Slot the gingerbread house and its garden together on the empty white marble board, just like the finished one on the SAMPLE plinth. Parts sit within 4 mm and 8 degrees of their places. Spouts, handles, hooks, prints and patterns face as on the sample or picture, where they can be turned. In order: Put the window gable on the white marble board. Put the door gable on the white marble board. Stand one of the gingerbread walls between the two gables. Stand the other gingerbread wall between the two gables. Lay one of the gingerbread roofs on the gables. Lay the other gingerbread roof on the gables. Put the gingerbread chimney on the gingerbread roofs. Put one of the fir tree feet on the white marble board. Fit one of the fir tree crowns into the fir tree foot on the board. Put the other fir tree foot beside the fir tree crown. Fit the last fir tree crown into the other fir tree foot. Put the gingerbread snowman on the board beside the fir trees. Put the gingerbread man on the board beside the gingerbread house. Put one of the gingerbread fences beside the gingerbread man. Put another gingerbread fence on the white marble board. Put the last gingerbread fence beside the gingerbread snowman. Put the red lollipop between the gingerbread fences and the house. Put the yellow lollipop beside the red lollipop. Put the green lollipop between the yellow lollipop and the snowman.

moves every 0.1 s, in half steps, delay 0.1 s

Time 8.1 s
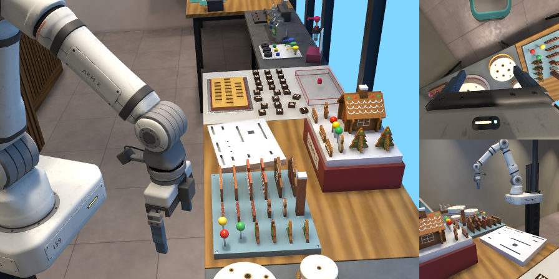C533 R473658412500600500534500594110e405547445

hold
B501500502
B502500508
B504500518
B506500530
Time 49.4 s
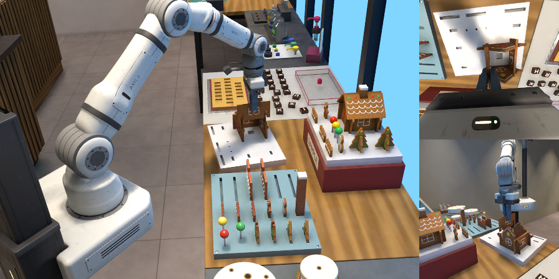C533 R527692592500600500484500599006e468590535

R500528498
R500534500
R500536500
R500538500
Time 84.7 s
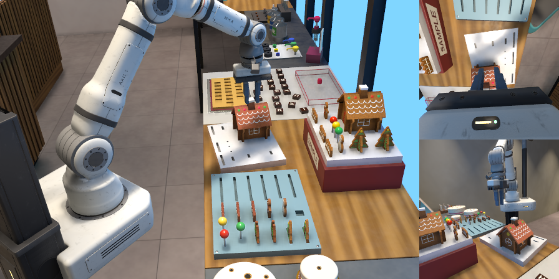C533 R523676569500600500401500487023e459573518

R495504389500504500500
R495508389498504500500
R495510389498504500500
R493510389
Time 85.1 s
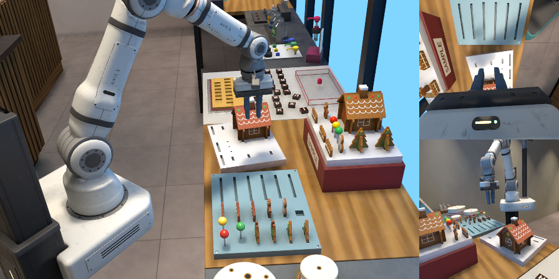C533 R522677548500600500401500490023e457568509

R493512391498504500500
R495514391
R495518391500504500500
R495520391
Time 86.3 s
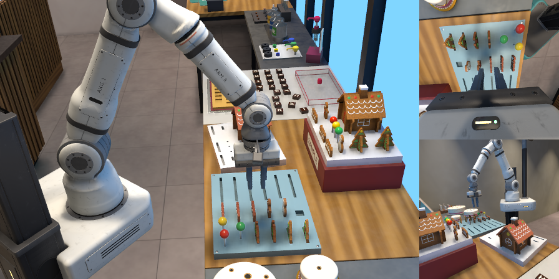C533 R519693481500600501400500497023e457564482

R497570435498502500500
R498578460
R498574482
R501560494
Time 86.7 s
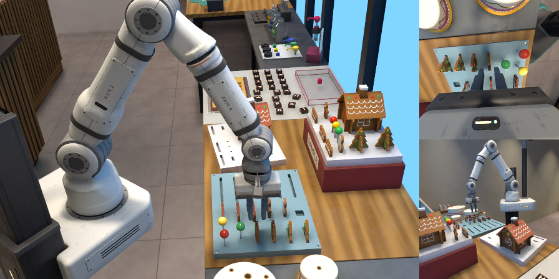C533 R518708469500600500400500498023e467570475

R500542500
R500528502
R500514502
hold
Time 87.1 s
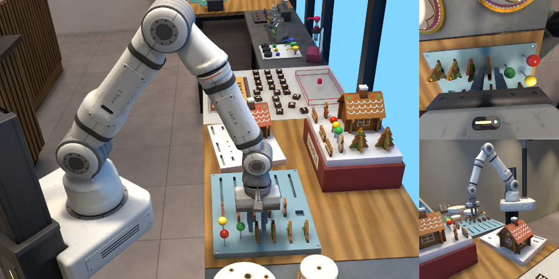C533 R519716469500600500400500498023e475576474

R500500500
hold
R500500500500500500477
R498502500
R498504498
R498504498
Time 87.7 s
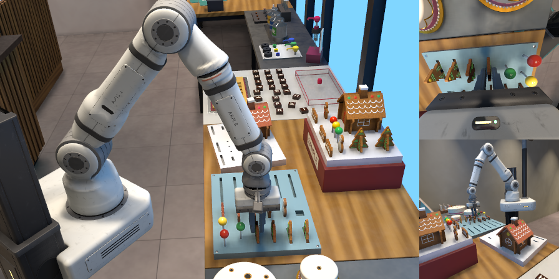C533 R518717469500600500400500498008e475576474

R500504500
R500504500
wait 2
R500476500
R500452500
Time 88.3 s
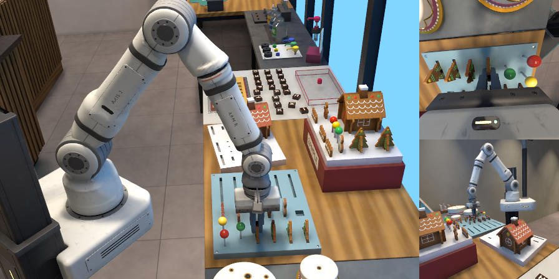C533 R518716469500600500400500498007e474575474

R498458500
R498484500
R502500500
hold
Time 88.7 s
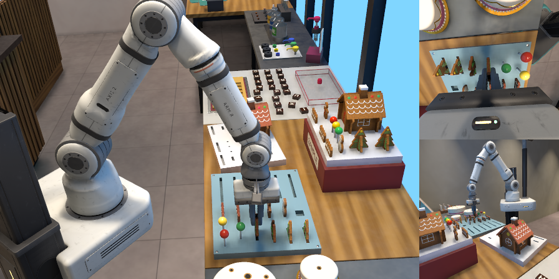C533 R518710469500600500400500498007e470572475

R500494502
R502474510
R505450523
R512442555500498500500
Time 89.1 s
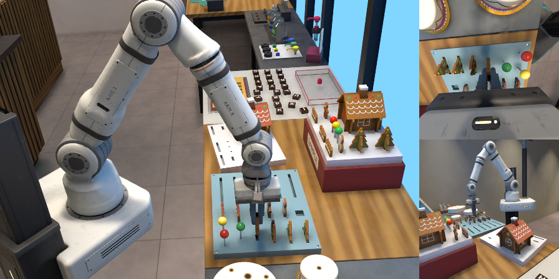C533 R519708469500600500400500498007e469572475

R518448584500496500500
R524464603500494500500
R523476610502494500500
R523488612502496500500
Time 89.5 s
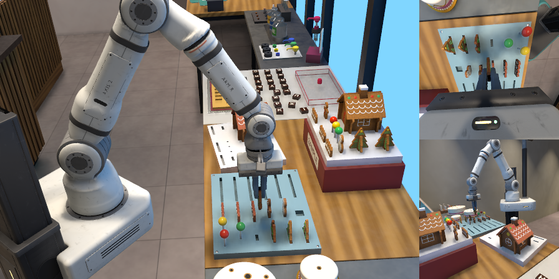C533 R522698485500600499400500496007e463568483

R523494612502496500500
R526500613500494500500
R525504611
R523508612502496500500
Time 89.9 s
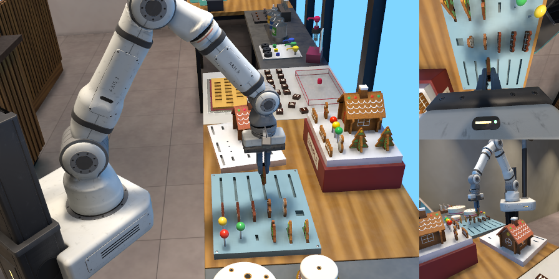C533 R527696508500600499400500492007e465570494

R523510612502496500500
R523512612502494500500
R523516612
R523520612502496500500
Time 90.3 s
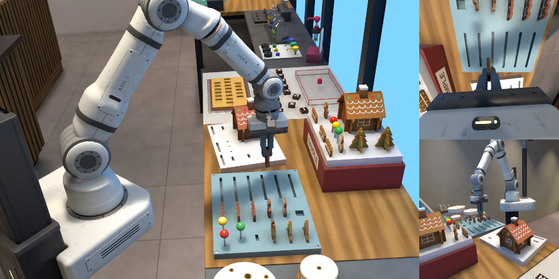C533 R532698531500600499401500489007e470575506

R523524608500494500500
R521526602
R519528592502496500500
R516530574
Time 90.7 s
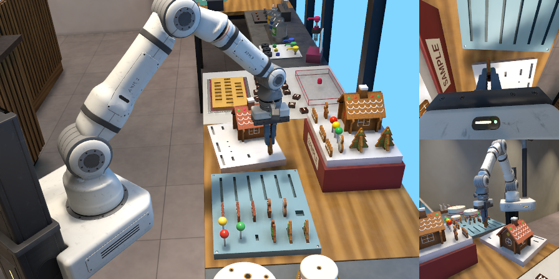C533 R537703554500600499401500485007e475585518

R512530555
R507526533
R503518516
R501510504
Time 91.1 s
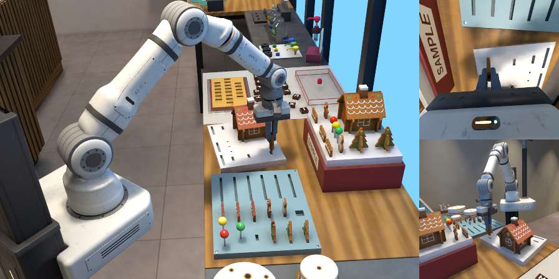C533 R539709566500600500401500484007e479593526

hold
R500500500
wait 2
R500502500
R500506500
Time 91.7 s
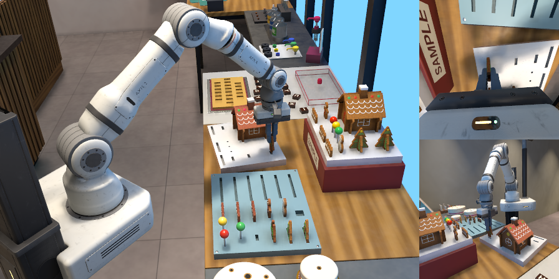C533 R539710567500600500401500484007e479594526

R500510500
R500512500
R500514498
R500516498
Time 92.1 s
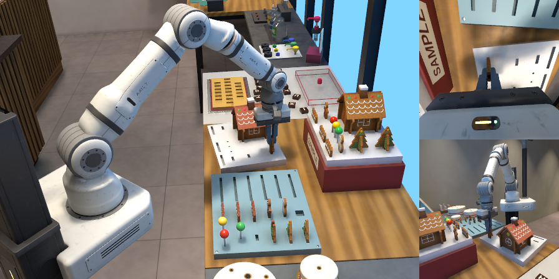C533 R539712567500600500401500484007e480595527

R500516500
R500514500
hold
hold
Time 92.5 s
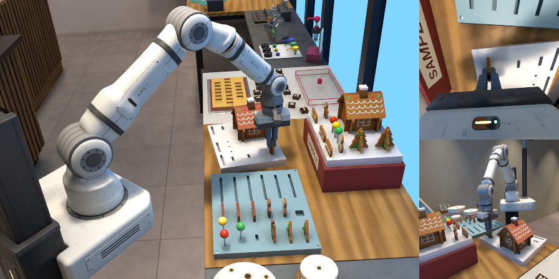C533 R539715567500600500401500484007e481597527

hold
R500500500500500500510
hold
hold
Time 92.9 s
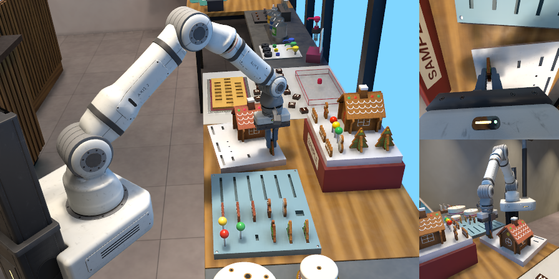C533 R539715567500600500401500484014e481597527

hold
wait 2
R500466500
R500430498
R500406490
